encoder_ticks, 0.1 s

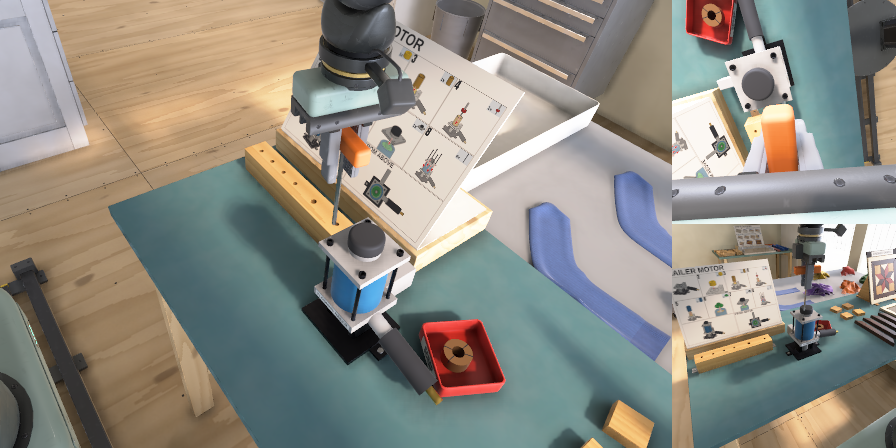R joints -15 15 -21 104 6 62 93, 502 -21 1126, 0 0 -100, -98 19 0, 19. Torso joints 574. Camera 200 -342 1474, 49 51 -71, 78 -62 9
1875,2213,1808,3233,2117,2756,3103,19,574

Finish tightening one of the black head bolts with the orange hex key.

1908,2224,1830,3203,2111,2776,2931,0,573
